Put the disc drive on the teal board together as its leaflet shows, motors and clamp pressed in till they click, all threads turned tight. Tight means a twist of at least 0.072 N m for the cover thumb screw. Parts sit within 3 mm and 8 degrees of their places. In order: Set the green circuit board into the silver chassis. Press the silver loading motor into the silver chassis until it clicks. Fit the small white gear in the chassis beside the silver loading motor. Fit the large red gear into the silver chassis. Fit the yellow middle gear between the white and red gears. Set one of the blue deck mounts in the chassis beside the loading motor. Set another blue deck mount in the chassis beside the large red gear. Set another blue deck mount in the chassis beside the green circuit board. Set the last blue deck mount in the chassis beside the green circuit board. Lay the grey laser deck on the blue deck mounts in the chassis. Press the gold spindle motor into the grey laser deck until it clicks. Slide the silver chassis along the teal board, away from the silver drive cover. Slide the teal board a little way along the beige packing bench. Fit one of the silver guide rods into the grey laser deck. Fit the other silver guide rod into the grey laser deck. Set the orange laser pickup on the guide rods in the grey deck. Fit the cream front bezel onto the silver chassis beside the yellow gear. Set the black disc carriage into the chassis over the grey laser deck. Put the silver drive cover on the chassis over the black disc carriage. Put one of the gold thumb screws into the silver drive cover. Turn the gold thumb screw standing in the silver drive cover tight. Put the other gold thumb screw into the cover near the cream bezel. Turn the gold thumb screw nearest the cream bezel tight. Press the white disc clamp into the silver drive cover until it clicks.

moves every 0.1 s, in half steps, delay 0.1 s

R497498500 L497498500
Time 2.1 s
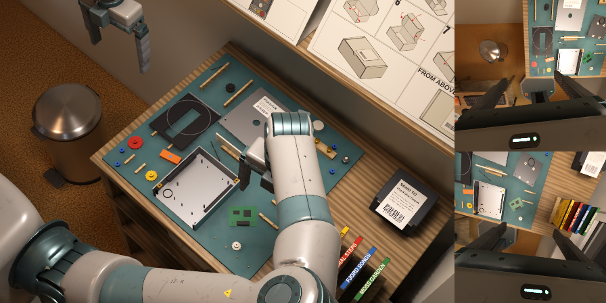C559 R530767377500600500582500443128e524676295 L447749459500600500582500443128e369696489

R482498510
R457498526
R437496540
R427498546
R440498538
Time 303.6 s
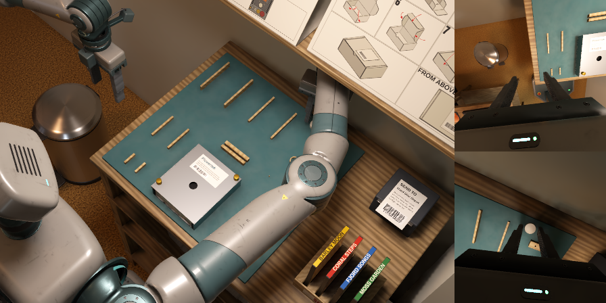C559 R569824465500600501589500454040e546755382 L435787463500600500574500433072e361740499

R499508498
R499510496
R499510496
R499508496
R500504497
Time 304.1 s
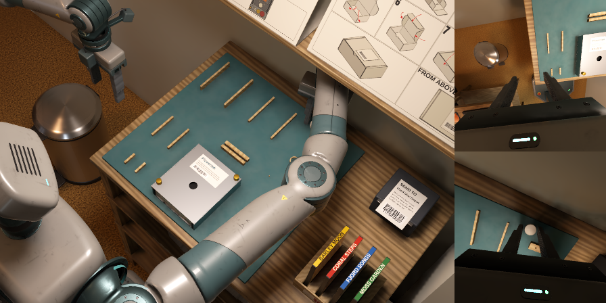C559 R569826465500600501589500454040e546757382 L435787463500600500574500433072e361740499

hold
hold
hold
R499498496500500500460
hold
hold
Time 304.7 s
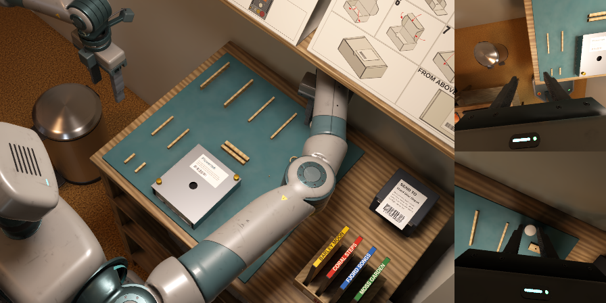C559 R569827465500600501589500454030e546757382 L435787463500600500574500433072e361740499

hold
R491490492
R474472482
R452458468
R423460447e546480443
R401472432e547486434
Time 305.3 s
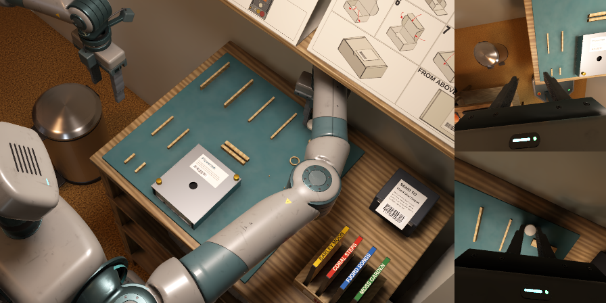C559 R564822462501600501589500454030e552755375 L435787463500600499574500433072e361740499

R387480423e542494438
R382484422e534494445
R380486421e526496454
R380486421497502503500
R379484419
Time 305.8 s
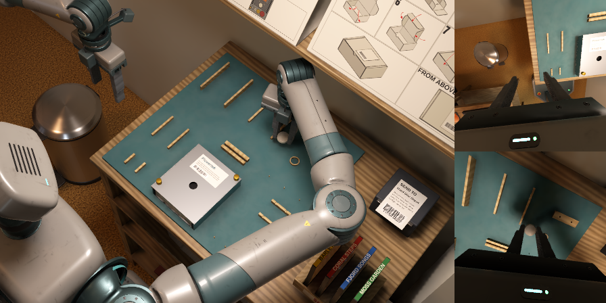C559 R540818447501600502589499454030e560752362 L435787463500600499574500433072e361740499

R380484421
R380486421
R380486421
R380486421e498496504
R380486421e492488515
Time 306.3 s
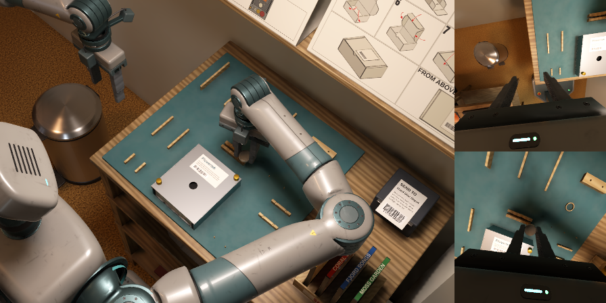C559 R515815431501600501588499453030e561752359 L435787463500600500574500433072e361740499

R380486421497500503500
R387490425
R403498435
R427508451
R457510471
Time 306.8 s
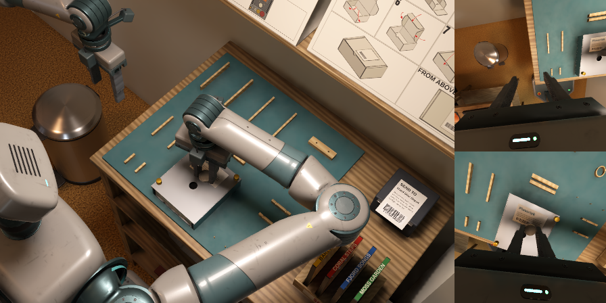C559 R492814416501600501588499453030e558750365 L435787463500600500574500433072e361741499

hold
hold
hold
hold
R500500500
R500504503
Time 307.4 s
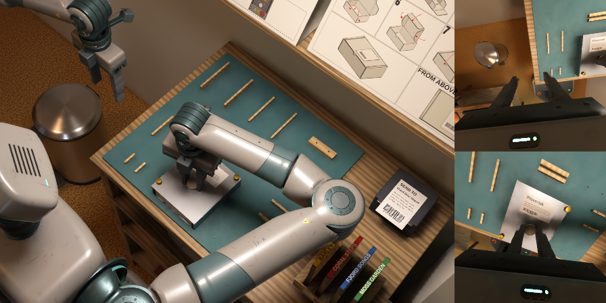C559 R488815414500600500588500453030e557751366 L435787463500600500574500433072e361741499

R498508501502500499500
R498510501
R499510498
R499510498
R500510497
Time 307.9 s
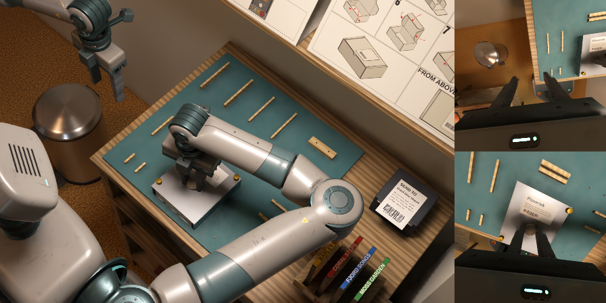C559 R488817414501600500588499453030e557752367 L435787463500600500574500433072e361741499

R500512497
R500516497
R500520497
R500524497
R500528497
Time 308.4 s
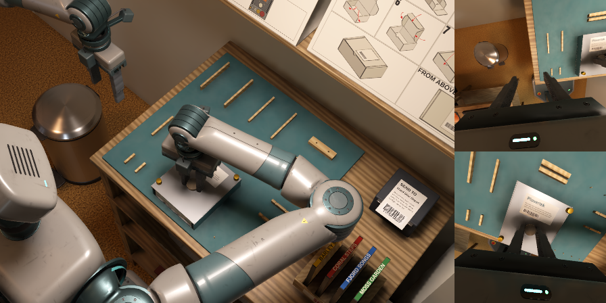C559 R488817414501600501588499453030e557752367 L435787463500600500574500433072e361741499

R500532497
R499536498
R502500499
hold
hold
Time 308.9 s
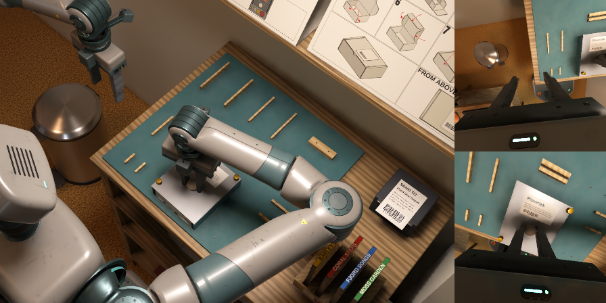C559 R488818414501600500589499453030e557753367 L435787463500600499574500433072e361741499

hold
hold
hold
R499498498501500502510
R499498498501500502506
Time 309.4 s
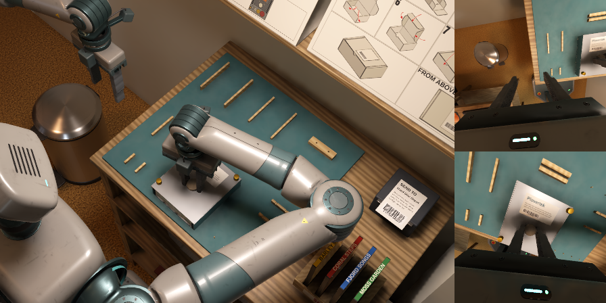C559 R488818414501600500588500453036e557753367 L435787463500600500574500433072e361741499

hold
hold
R503484495
R509456492
R531432481500502500500
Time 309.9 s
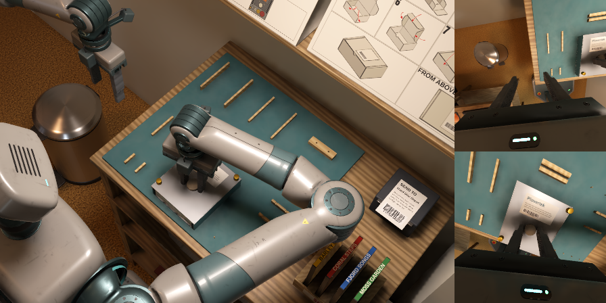C559 R488815414500600501588500453036e558751366 L435787463500600500574500433072e361741499

R560424465500504500500
R585432449500506500500
R603444439500510500500
R610454435500512500500
R615458434499514498500
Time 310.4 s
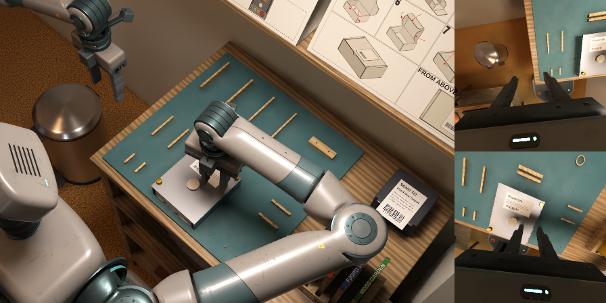C559 R506802404500600501586501449036e566744345 L435787463500600500574500433072e361741499

R615460434499516498500
R613460433499516498500
R613460433500516500500
R613458435500516500500e507490384
R613458435499516498500e502490391
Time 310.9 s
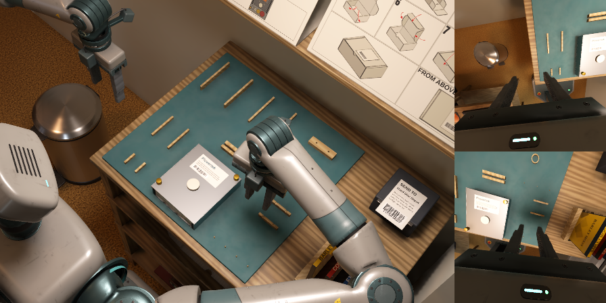C559 R530793390500600501579501439036e571742316 L435787463500600500574500433072e361741499

R613460435499514498500e497492400
R606466439499512498500
R589478448
R563490463 L499500498
R533496480
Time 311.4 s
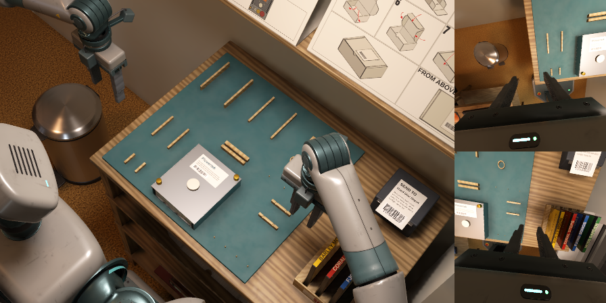C559 R552787378499600501574501433036e570742298 L435787463500600500574500433072e361741499

hold
hold
R499498498
hold
hold
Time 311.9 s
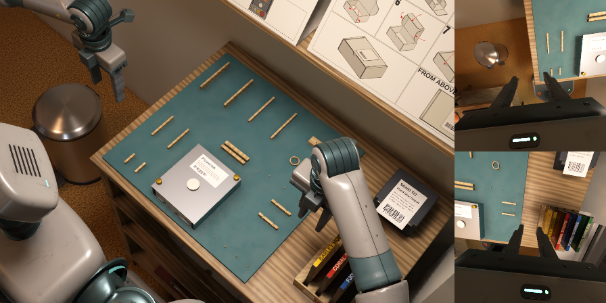C559 R553787377500600500574500433036e570742297 L435787463500600500574500433072e361741499

hold
hold
hold
hold
hold
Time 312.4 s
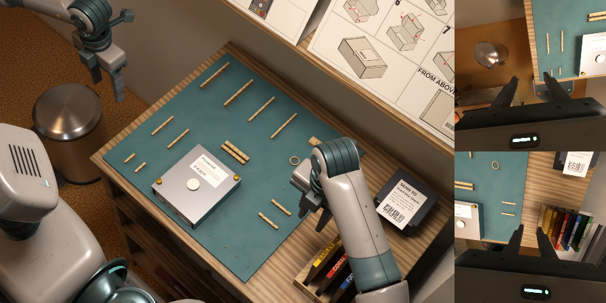C559 R553787377500600500574500433036e570742297 L435787463500600500574500433072e361741499

done
